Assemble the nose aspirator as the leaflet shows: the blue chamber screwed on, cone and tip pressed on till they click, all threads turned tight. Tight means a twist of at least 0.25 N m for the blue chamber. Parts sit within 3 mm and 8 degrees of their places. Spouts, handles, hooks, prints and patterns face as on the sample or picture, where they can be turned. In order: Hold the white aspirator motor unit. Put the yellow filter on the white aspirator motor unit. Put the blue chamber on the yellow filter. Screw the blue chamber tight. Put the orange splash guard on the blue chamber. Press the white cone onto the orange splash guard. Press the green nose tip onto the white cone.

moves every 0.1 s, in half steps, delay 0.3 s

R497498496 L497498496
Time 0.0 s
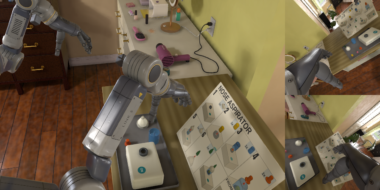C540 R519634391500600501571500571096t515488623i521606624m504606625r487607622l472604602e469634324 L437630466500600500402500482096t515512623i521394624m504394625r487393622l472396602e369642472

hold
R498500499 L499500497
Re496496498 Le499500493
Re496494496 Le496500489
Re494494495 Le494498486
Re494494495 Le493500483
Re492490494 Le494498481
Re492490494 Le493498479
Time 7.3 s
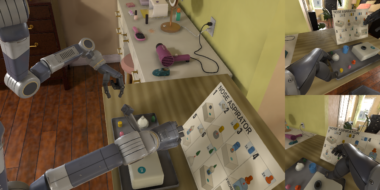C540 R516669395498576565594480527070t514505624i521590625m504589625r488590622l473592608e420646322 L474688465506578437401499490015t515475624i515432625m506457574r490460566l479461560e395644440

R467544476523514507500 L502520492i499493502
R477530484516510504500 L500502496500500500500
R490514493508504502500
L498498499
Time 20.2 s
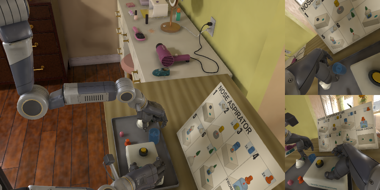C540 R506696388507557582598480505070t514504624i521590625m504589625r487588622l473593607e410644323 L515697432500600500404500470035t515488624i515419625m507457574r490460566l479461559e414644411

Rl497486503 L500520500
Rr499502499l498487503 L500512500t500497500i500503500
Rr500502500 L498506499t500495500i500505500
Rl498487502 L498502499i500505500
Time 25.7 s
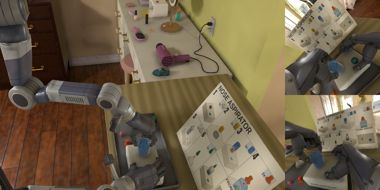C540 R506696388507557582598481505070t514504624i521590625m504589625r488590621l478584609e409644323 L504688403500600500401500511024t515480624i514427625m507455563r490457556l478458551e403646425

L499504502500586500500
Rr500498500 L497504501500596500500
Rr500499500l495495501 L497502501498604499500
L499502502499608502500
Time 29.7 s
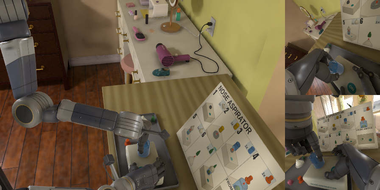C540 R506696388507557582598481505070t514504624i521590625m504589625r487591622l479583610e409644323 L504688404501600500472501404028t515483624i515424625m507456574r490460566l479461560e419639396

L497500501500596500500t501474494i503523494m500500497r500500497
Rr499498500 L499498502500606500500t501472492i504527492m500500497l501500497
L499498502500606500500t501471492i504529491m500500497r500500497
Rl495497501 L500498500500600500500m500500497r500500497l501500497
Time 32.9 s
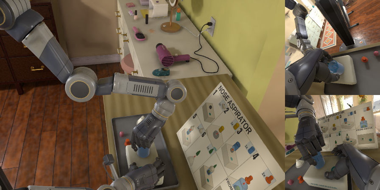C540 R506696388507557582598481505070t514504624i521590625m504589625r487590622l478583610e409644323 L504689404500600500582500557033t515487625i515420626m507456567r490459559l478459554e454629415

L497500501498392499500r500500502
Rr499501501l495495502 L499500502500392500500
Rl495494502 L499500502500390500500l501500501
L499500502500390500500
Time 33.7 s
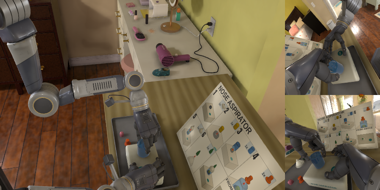C540 R506696388507557582598481505070t514504624i521590625m504589625r487590622l478583610e409644323 L504689404500600501448499585032t515486625i516421626m506457574r490459566l479460559e419645414

L499500497500424500500
Rl495497501 L499500497498424499500
L500500500498420499500
L500498500500416500500
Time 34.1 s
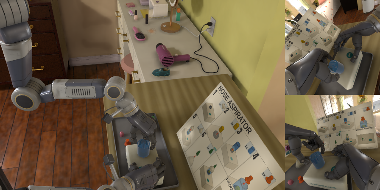C540 R506696388507557582598481505070t514504624i521590625m504589625r488590622l479583610e409645323 L504689404500600501407500537032t515486625i516421626m506457574r490459566l479461560e404647424

L500498500500410500500e525498452
Rl494497501 L499500502500400500500
Rl494498501 L498502499500392500500
L499500502500388500500
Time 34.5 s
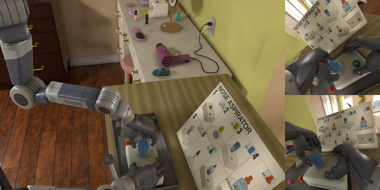C540 R506696388507557582598481505070t514504624i521590625m504589625r488591621l479583610e409644323 L504689404500600500402500478032t515486625i516421626m506457574r490459566l479461560e405647425

Rr499500501 L499498502500406500500
Rl494498500 L497498501502444501500
L497502501501474503500t500495500i500505500
Rl494499500
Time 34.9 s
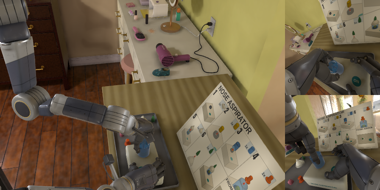C540 R506696388507557582598481505070t514504624i521590625m504589625r488591621l479584610e409644323 L504689404501600500447500415032t515486625i516421626m506457574r490459566l479461560e414643406

Rr499499500 L499502502500500500500i499505500
Rl494498501 L499500502500508500500t499496500i499505500
Rl494497502 L497500501500530500500t500501500i500505500
Rl494496502 L497502501500566500500t500495499i501505499
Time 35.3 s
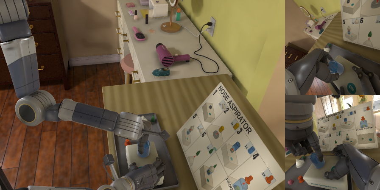C540 R506696388507557582598481505070t514504624i521590625m504589625r488591622l478584609e409644323 L504689404500600501472501404028t515483625i516424626m506457574r490459566l479461560e420640399

Rr498499500l494495502 L499502502499592502500t500484497i502515497m501500498r500500498l500499498
L500500500497602501500t501473493i503525493m501500497r500500497l501500497
Rr499498499 L498500499498602499500t501471492i503527492
L498498499501598498500t501470492i504529491m500500497r500500497l501499497
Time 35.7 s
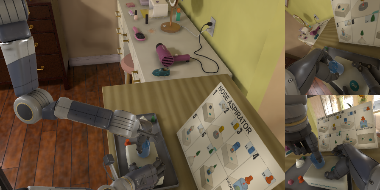C540 R506696388507556582598481505070t514504624i521590625m504589625r488591622l478584610e409644323 L504689404500600501449501414026t516483625i515426626m506457574r490459566l479461560e415643406

L500498500501582498500m500500497r500500497l501500498
Rl494497501 L500498500498546499500m500500497l500500498
Lm500500497r500500497l500500498
Rl495497501
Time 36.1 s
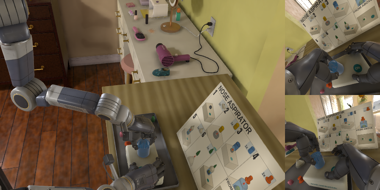C540 R506696388507557582598481505070t514504624i521590625m504589625r487590621l478583610e409644323 L504689404500600501404500473023t516481624i515427625m507457571r490460563l479461557e405646424

Rr500500501 Lm500500497r500500497l500499498
Rl495498501
Lm500500497r499499498l500499498
hold
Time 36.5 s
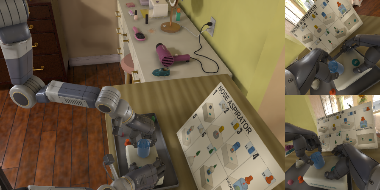C540 R506696388507557582598481505070t514504624i521590625m504589625r487590621l478583610e409644323 L504689404500600500400500493024t515481624i516427625m507457566r491460559l479460553e404646426

Rl494498500 L498496499
Lm500499499r500499499l500499499
Rl494499500
hold
Rl495498501 L498498499500502500500m500499499r500498499
Rr499499500l494497501 L498498499500524500500
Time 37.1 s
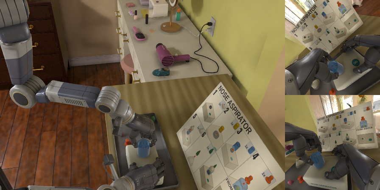C540 R506696388507557582598481505070t514504624i521590625m504589625r488590622l478584609e409644323 L504689404500600500400500493024t515481624i516427625m507456563r490458557l478458551e403646426

L498498499500554500500
Rl494496502 L498498499500570500500
Rl494495502 L497498501500574500500
L498498499500578500500
Rl494495501 L498498499500574500500
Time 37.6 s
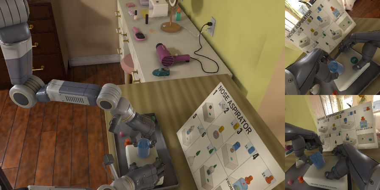C540 R506696388507557582598481505070t514504624i521590625m504589625r488590622l478584609e409644323 L504689403500600500401500513024t515481624i516427625m507455562r490457556l478458551e403646427

L498496499501546498500
L498496499501518498500
hold
L500498500500500500500t503471492
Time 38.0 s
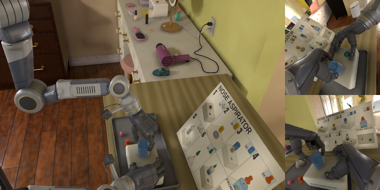C540 R506696388507557582598481505070t514504624i521590625m504589625r487590622l478583610e409644323 L504689403500600500423500563024t515481624i516427625m507455562r490457556l478458551e410646420

hold
Rl495495502 L498498499500506500500
Rl495494502 L498498499500542500500
Rl494494501 L498498499502580501500
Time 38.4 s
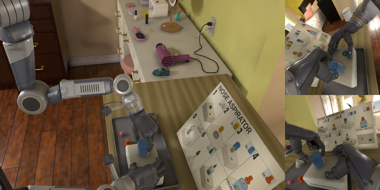C540 R506696388507557582598481505070t514504624i521590625m504589625r487590622l478583609e409644323 L504689403500600500428500569024t515481624i516427625m507455562r490457556l478458551e411646419

Rl495494501 L498498499502600501500
Rl495495501 L498498499500604500500
Rr499501500 L497496501500572500500
Rl495496501 L497496501500528500500
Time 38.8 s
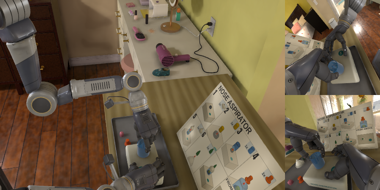C540 R506696388507557582598481505070t514504624i521590625m504589625r487590622l478583610e409644323 L504689403500600501461500592025t516481624i516428625m507455562r490457556l478458551e420644414

L496496500500506500500
hold
L497498501500504500500t497470491i504528491
L496498500500538500500
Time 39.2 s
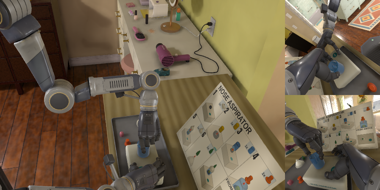C540 R506696388507557582598481505070t514504624i521590625m504589625r488589622l479582610e409644323 L504689403501600500502500600025t520481625i515428625m507455562r490457556l478458551e435640413

Rr499501501 L496498498502582501500
L498498499502604501500t495471491
L497498501500606500500
L497496501500574500500t489471492i505528491
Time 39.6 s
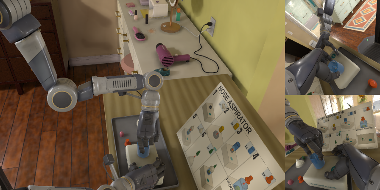C540 R506696388507557582598481505070t514504624i521590625m504589625r487590621l478583610e409644323 L504689403501600500522500598024t520481624i514428625m507455562r490457556l478458551e437639414

hold
Rr499502500 L501496498500508500500t486473492i505529491
hold
Lt485473491i505529490
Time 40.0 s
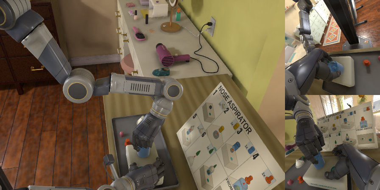C540 R506696388507557582598481505070t514504624i521590625m504589625r488590622l478583610e409644323 L503689404500600500574500567022t525479624i514428625m507455562r490457556l478458551e451631416

Rr499501499 L502498496
L502498496499520497500
L502498496499542497500t484473491
L505498496501536498500
hold
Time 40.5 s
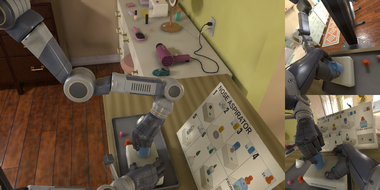C540 R506696388507557582598481505070t514504624i521590625m504589625r488591622l478583610e409644323 L503689404499600500575500566022t523479624i514428625m507455562r490457556l478458551e452631417

Rr500499500 Lt483474491
L504496488
Rr500499501
Rr500498501l495494501
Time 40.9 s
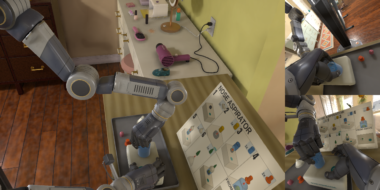C540 R506696388507557582598481505070t514504624i521590625m504589625r487592621l478584609e409644323 L503689405499600501587500550020t523478624i514430625m507455562r490457556l478458551e455629417

L505498489496510498500
L506498488496532498500
L506498488499542497500
Rl495494502 L505498487499526497500
Lt496477493i504524492
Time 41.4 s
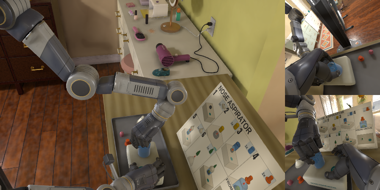C540 R506696388507557582598481505070t514504624i521590625m504589625r487591622l478583609e409644323 L503689405499600501588500548020t522477624i514430625m507455562r490457556l478458551e455628417

Rl495493502
Rt500499500r500498500
Lt495481495i503520494
Rl495494501 L506498485t496492498i501509498
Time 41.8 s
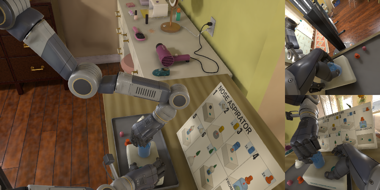C540 R506696388508557582598481504070t515504624i521590625m504589625r488591622l478583610e409644323 L503689406499600501595500531016t523474623i515432624m507455562r490457556l478458551e457626416

Rl495495501 Lt499501500i500499500
L505496487t499502500i500498500
Rl495496501 Lt498503500i500498500
Rl495496501 Lt497504500i499498500
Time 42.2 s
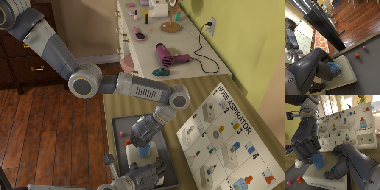C540 R506696388508557582598480504071t515504624i521590625m504589625r488590622l478582610e409644323 L503689405499600501595500530016t526474623i515431625m507455562r490457556l478458551e457626416

Rr499499499l495496501 Lt492509500i500493500m500501504r500502504l500501503
Lt489510501i500492500m500502507r500501503
Rl495496501 Lt487509500i500493500m500502508r500502507l501502506
Rr499499500 Lt492503500i500498500m500501507r500501504l500501503
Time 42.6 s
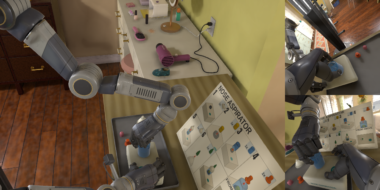C540 R506696388507557582598481505071t515504624i521590625m504589625r488590622l479583610e409644323 L504689404500600501596500530023t529479623i515427625m507455562r490457556l478458551e457626416

Rl495497501 L498502499500480500500t496499500m500499505r500500504l500500503
L498500499500436500500t500498500r500500502l500500502
Rr499499501 L498500499499402497500m500499502r500500502
L497500501498392499500r500500502e439544491
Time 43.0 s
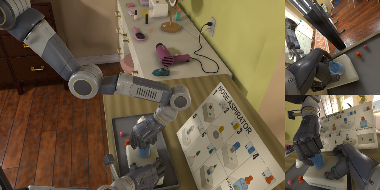C540 R506696388507557582598481505071t515504624i521590625m504589625r488590621l479583610e409644323 L504689404500600500595500530035t515489624i515419625m507457571r490459562l478460556e457626416

L499500502500392500500r500500502l500500501
Rl494497501 L500500500500392500500r500501501
L500500500500392500500r500501501
L499500502500392500500
